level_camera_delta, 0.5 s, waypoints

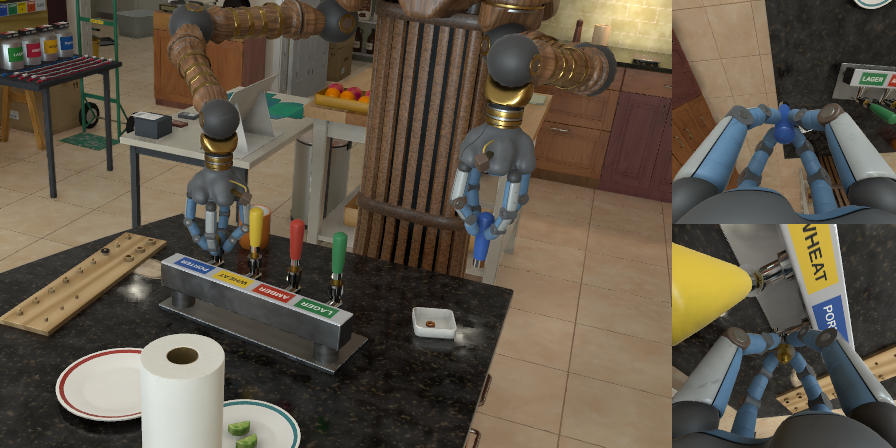R -204 725 1518, 0 100 -1, -99 0 11, 25, tips 0 -21 178, 22 -2 179, 1 23 178, -22 0 178. L 296 500 1196, 0 100 0, -94 0 -34, 22, tips 0 21 178, 20 0 179, 0 -21 178, -22 1 178. Base. Camera 860, 3 40 92, 100 -8 0

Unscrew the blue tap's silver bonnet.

R498499501500429501485t500516491i473502484m499476486r526501484 L500500500500500500485t499489494i484501492m499515492r519501489 B500500500
